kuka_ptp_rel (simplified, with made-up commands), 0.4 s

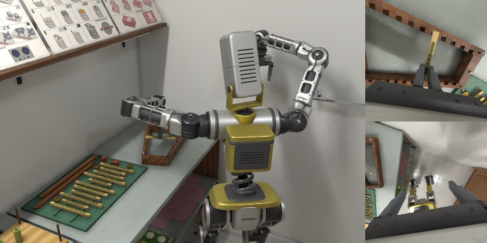R joints 153 29 -121 88 -38 99 -131, 375 -148 434, 0 0 -100, 0 -100 0, 110. L joints 104 63 -116 96 95 -76 108, 449 350 93, 0 0 -100, -98 22 0, 11. Torso joints 389. Base. Camera -1227 342 960, 90 -6 -42, -7 -100 -1

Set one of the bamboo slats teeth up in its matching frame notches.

R: PTP_REL {A1 0.04, A2 0.07, A3 -0.01, A4 0.09, A5 -0.01, A6 -0.02, A7 0.02}
L: PTP_REL {A1 -2.87, A2 -0.44, A3 -0.46, A4 -0.58, A5 -1.47, A6 3.00, A7 0.47}
L: GRIP(0.0)
